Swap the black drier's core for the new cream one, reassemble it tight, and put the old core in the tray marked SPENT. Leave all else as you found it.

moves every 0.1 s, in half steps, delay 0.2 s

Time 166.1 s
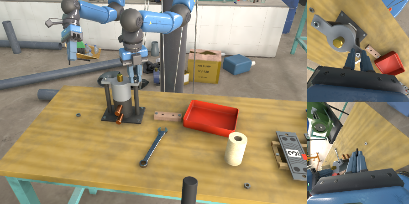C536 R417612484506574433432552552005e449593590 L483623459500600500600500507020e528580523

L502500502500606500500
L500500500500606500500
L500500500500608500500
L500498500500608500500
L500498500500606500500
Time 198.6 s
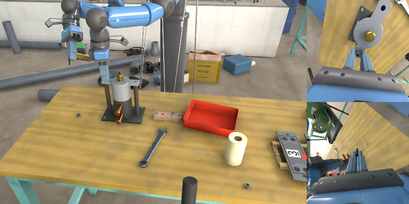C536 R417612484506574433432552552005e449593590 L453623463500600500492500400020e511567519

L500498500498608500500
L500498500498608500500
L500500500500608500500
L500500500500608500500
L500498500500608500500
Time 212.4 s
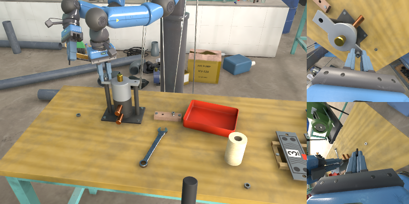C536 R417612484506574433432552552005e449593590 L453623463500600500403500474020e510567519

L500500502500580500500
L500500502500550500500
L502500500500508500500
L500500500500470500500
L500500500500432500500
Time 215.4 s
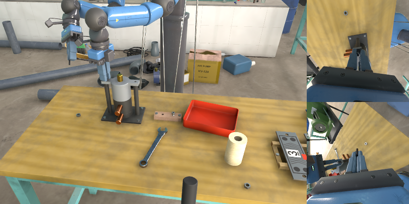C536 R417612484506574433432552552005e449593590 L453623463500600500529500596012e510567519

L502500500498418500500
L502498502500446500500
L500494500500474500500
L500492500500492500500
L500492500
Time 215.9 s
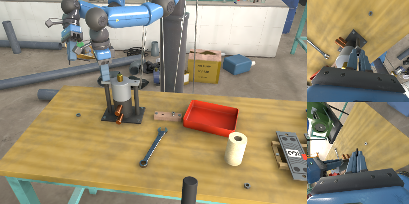C536 R417612484506574433432552552005e449593590 L453623463500600500457500590012e511567519

hold
hold
hold
L500492502
L500484502
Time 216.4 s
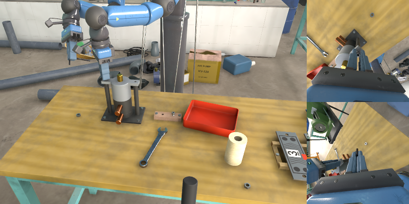C536 R417612484506574433432552552005e449593590 L453622463500600500455500590012e511567519

L500478500
L500474500
L504474496
L512476488
L535484467500496500500
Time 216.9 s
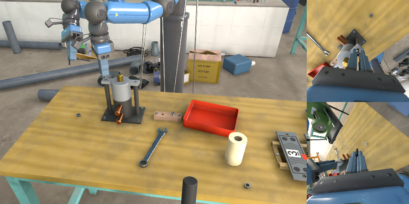C536 R417612484506574433432552552005e449593590 L454615463500600500456500590012e510567519

L560496448500490500500
L582502449500486500500
L595504463500486500500
L604504490500488500500
L606504512498490500500
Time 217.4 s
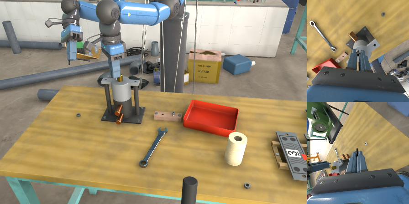C536 R417612484506574433432552552005e449593590 L471615452500600500448500585012e519570515

L605508522496490502500
L603516520496490502500
L596536513500490498500
L584558503504488496500
L564580496504492496500
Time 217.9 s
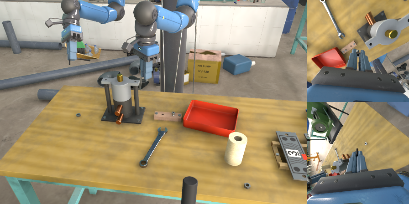C536 R417612484506574433432552552005e449593590 L499619456499600498439501580012e536583525

L544594496
L522594499500502500500
L506586502500504500500
L500570502500506500500
L500556500498506500500
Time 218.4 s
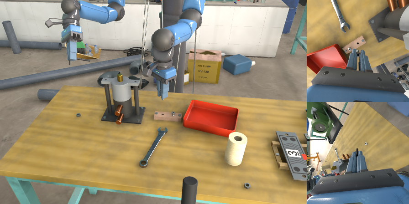C536 R417612484506574433432552552005e449593590 L510643455500600500438500578012e542586528

L500542500498504500500
L500530500500502500500
L500518500
L500510500
L500504500
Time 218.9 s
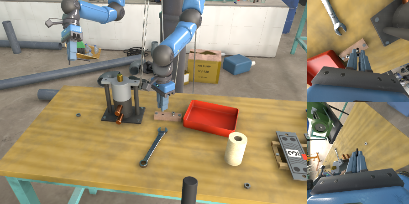C536 R417612484506574433432552552005e449593590 L510655455500600500440500580012e541586528

hold
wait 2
L500500500500502500500
hold
hold
L500504500
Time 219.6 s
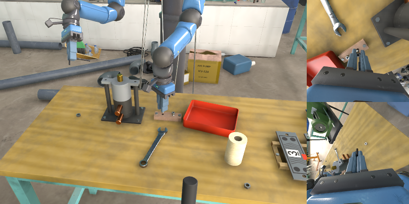C536 R417612484506574433432552552005e449593590 L510655455500600500441500581012e541586528

L502510502
L502514502
L500514500
L500510498
L500510500
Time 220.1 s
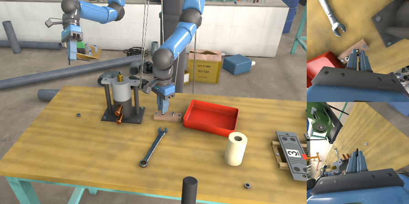C536 R417612484506574433432552552005e449593590 L510657456500600500441500581012e541586528

L500512502
L500512502
hold
hold
hold
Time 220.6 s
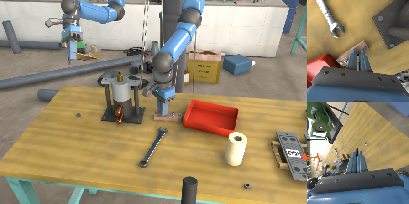C536 R417612484506574433432552552005e449593590 L510661455500600500441500581012e541586527

L500500500500498500510
hold
hold
hold
hold
hold
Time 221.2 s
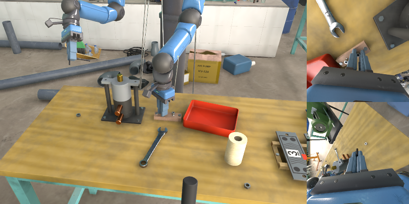C536 R417612484506574433432552552005e449593590 L510661455501600500440501580020e541586527

L496490506
L496476506
L498458502
L500442500
L502434498
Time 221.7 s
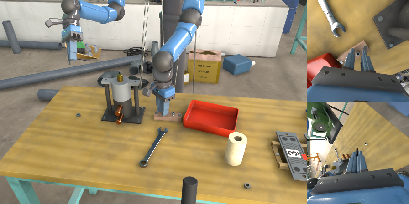C536 R416612484506574433432552552005e449593590 L509656456501600500440500580022e541586528

L502432500
L498432500500500502500
L494434502498502502500
L486432503494502506500
L472430505490502514500
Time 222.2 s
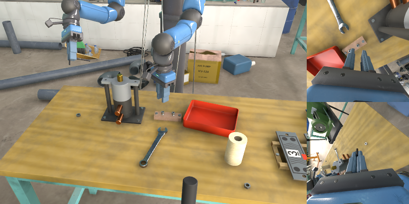C536 R417612484506574433432552552005e449593590 L509639455499600499441500580022e542587529

L450428508481504523503
L428424511473506533500
L415418513471508539518
L411414515473508541500
L411414517475510541520
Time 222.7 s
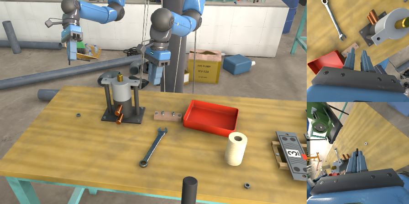C536 R417612484506574433432552552005e449593590 L494616458475595480444503583022e543590536

L411414519478510541500
L421438517483508535500
L442478512489506528500
L464522507493504518500
L484556503
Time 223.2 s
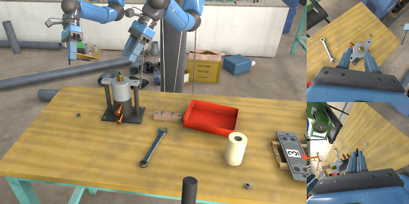C536 R417612484506574433432552552005e449593590 L474599462446577467450501586042e543591542

L492566500498502504500
L494556496
L492544494500500500500
L488540494
L486536493
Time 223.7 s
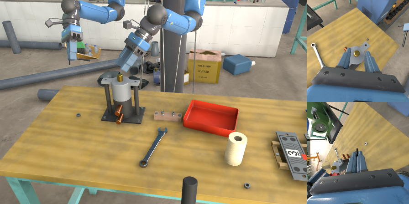C536 R417612484506574433432552552005e449593590 L469612462440573467451500587042e545593546

L486532493
L490522494500500500460
L496508498500500500460
L500500500500500500460
hold
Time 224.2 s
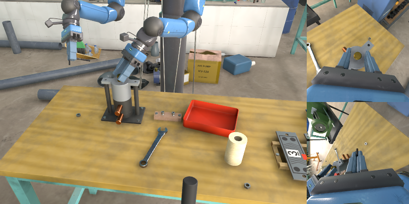C536 R417612484506574433432552552005e449593590 L466621460441573467451500587042e544593545

L500498500500500500467
hold
hold
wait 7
L500482500
L500462500
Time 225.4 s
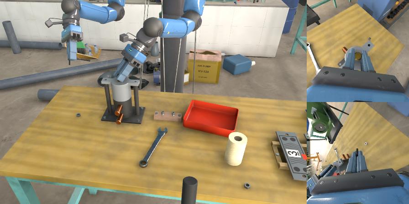C536 R417612484506574433432552552005e449593590 L466621460441573467451500587021e544593545

L498438498
L500424502
L502420504
L502422504
L500426502
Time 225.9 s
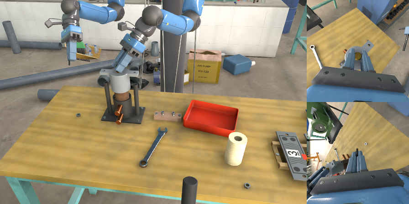C536 R417612484506574434432552552005e449593590 L466606460441574467451500587021e542591542

L500428498
L503440484498498502500
L505462466498496502500
L508504442500492502500
L511542420500490500500
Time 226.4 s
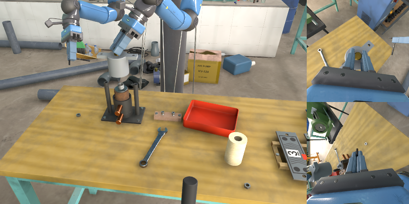C536 R417612484506574433432552552005e449593590 L466591456441573466450500587021e538588535

L511562410500488500500
L513564408500488500500
L513564410498488500500
L513564412498488500500
L513562430500490500500
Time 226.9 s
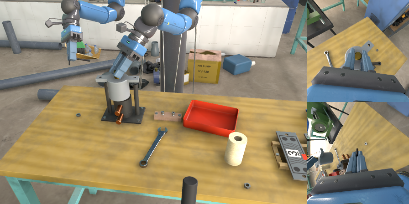C536 R417612484506575434432552552005e449593590 L469608432445573460441500581021e537583525

L510556450500492500500
L507554470
L505552486
L504552498498498500500
L504552502
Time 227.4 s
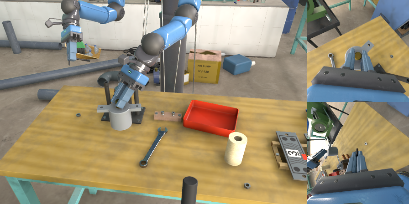C536 R417612484506575434432552552005e449593590 L470626418447573457437500578021e535578516

L502552504500500500500
L502550504
L502538504
L502526504
L500514502
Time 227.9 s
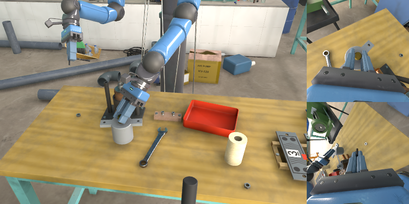C536 R417612484506574434432552552005e449593590 L470641418448573457436500577021e534576514

L500512502500500500520
L500504502
hold
hold
hold
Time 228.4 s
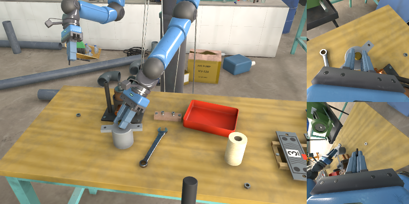C536 R417612484506574434432552552005e449593590 L470644418448573456436500577026e533574512

hold
L502504502
hold
hold
hold
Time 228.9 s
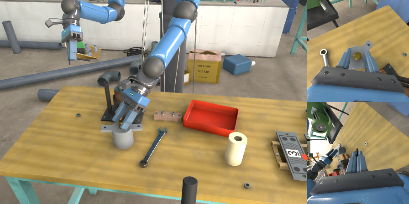C536 R417612484506574433432552552005e449593590 L470644418448573457436500577041e533574512

hold
hold
hold
L500500502
hold
hold
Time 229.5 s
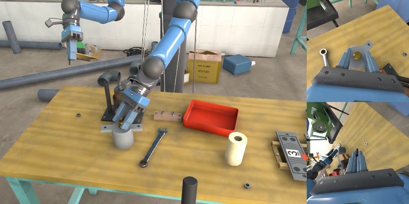C536 R417612484506574433432552552005e449593590 L470644419448573457436500577041e533574512

hold
L510488506
L519474515
L527458523
L529446525
L521440519498502500500
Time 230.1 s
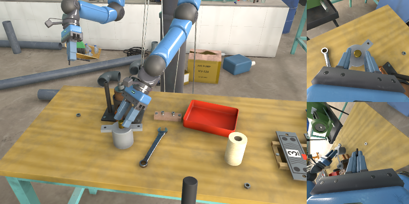C536 R417612484506574433432552552005e449593590 L474639422448573457436500577041e537580519

L509438514494508496500
L501448522479526483500
L497462534459548469500
L494474544449562458500
L494476548446568454500
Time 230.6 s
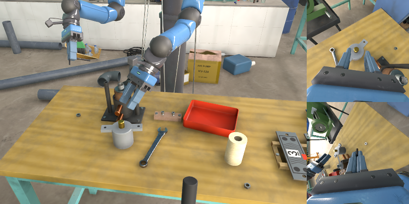C536 R417612484506574433432552552005e449593590 L477626427448573455449515584041e541586528

L496478550444568454500
L496478550444570452503
L496478548446570450500
L494478548446568450500
L494480550446568448500
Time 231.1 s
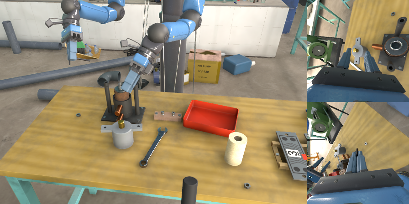C536 R417612484506574433432552552005e449593590 L476619442450571450531568566041e544591540

L496480552446568448500
L496478550448568448500
L496478550448568446500
L496478550448568446500
L496480550448566446500
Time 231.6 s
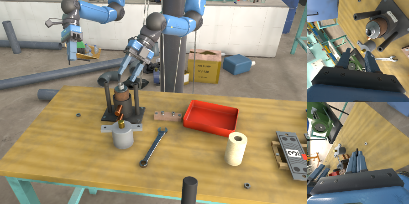C536 R417612484506574433432552552005e449593590 L474613456451569446584554492044e547594550

L494486546452562448500
L494498542458554454500
L497524526473536471500
L500546512488516488500
L500544502496506496500
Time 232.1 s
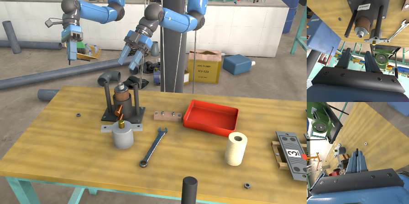C536 R417612484506574433432552552005e449593590 L473611467452567444578504438044e552595558

L502534500
L500520500
L500512502
hold
L500500500
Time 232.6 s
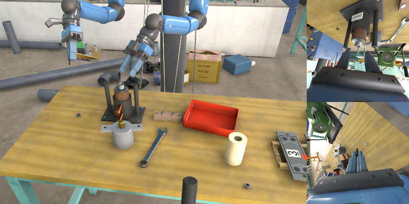C536 R417612484506574433432552552005e449593590 L473620467452567444576500434044e553596560

hold
hold
hold
L494506494
L489514486
L483522479
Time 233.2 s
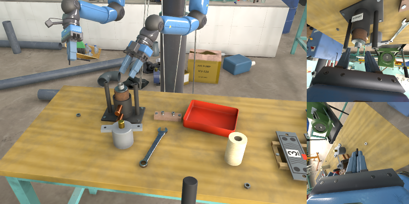C536 R417612484506574433432552552005e449593590 L473621467452567444576500435044e553596559

L479528475
L479528475
L483524479
L489516486
L492512492
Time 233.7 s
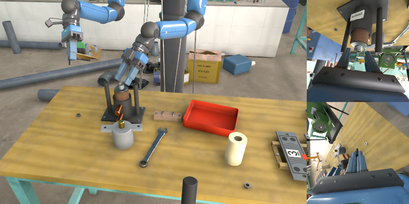C536 R417612484506574433432552552005e449593590 L468628461452567444576500435044e548595554

L496506496
L498500498
hold
L500500500500500500473
hold
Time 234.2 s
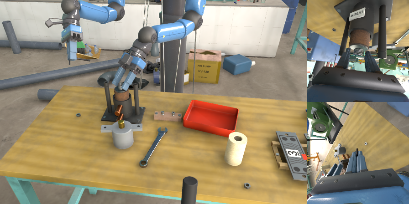C536 R417612484506574433432552552005e449593590 L466630459452567444576500435044e547594553

hold
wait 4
L500500502500500500492
hold
hold
hold
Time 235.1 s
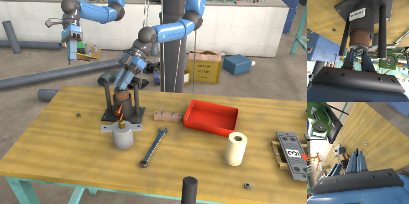C536 R417612484506574433432552552005e449593590 L466630459452567444576500435025e547594553

L500482500
L500464498
L502444498500498500500
L510438494
L535450479500494500500
L563470460500488500500
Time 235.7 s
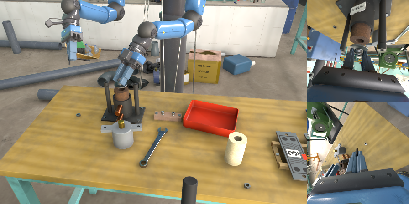C536 R417612484506574433432552552005e449593590 L467621459452567444576500435025e546594552

L588494445500482500500
L600510438500480500500
L606516436500480500500
L606516436498480500500
L604514436498478500500
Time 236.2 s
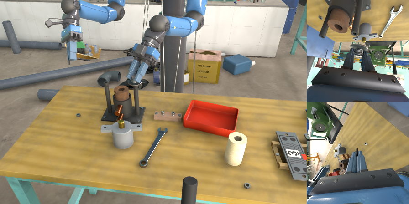C536 R417612484506574433432552552005e449593590 L488617446460567438584500446025e550594550

L604514436500478500500
L604514436500480500500
L604516438500480498500
L604516436500478498500
L604514436500478500500
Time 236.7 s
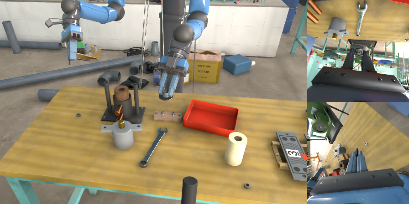C536 R417612484506574433432552552005e449593590 L517622428472567431593501463025e553593544

L604514438498480500500
L604514440498480500500
L596512443500480500500
L586510449500482498500
L557510466500488498500
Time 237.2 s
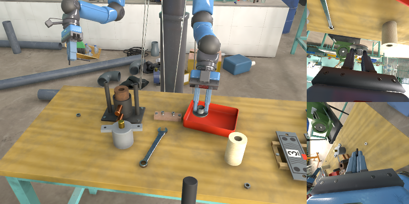C536 R417612484506574433432552552005e449593590 L545626411486567427598501482025e557590532

L529508483500494500500
L512506492
L506502496500498500500
hold
L500498500
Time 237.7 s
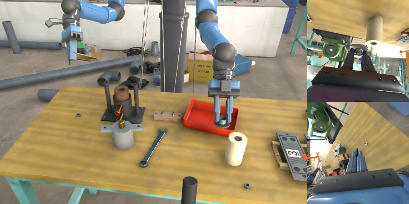C536 R417612484506574433432552552005e449593590 L557629404492567426599500489025e559587527

hold
hold
hold
L512500494500492500500
L524500487500482500500
L539500477500470500500
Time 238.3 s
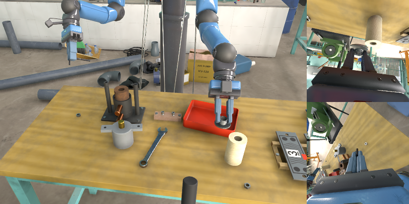C536 R417612484506574433432552552005e449593590 L558629403494567426600500492025e559587526

L549500472500462498500
L545508474500464498500
L535516479498472500500
L518522491498484500500
L506524498500494500500
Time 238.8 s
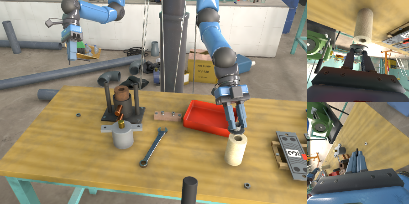C536 R417612484506574433432552552005e449593590 L570632396517567427597500523025e559583518

L500522502
L500514502500500500520
hold
hold
hold
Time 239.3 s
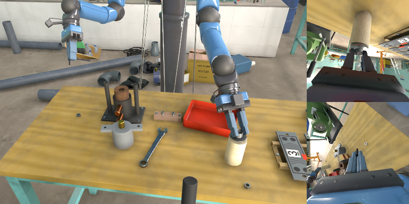C536 R417612484506574433432552552005e449593590 L570636396518567428597500524034e559582517

L500500500
hold
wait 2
L498486512
L493472524
L485460535500502500500
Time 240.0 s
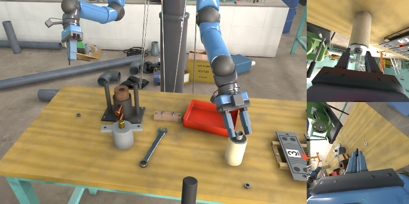C536 R417612484506574433432552552005e449593590 L570636396518567428597500524045e558583518

L474456543500504500503
L450466554502506500500
L426478563502510500505
L408488567502512500500
L401492568502514500503
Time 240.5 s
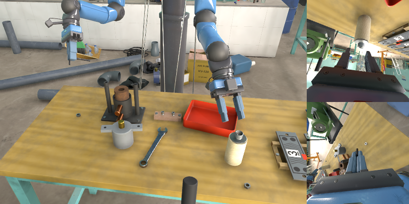C536 R417612484506574433432552552005e449593590 L558626410514568428598500519050e556590532

L399492570502514500500
L399492572502514500500
L399492572504514500500
L397492572504514500505
L397492570502514500500
